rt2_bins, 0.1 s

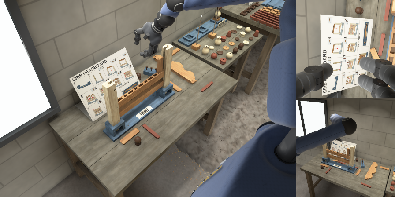R 863 -257 1160, 54 10 -83, -83 -10 -55, 40, tips 0 -32 176, 15 31 178, -15 31 178. Base. Camera 33 346 1889, 53 -42 -74, -61 -79 1

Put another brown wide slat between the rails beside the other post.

0 129 129 128 127 128 128 189 128 128 128 128 128 128 128 128 128 127 139 137
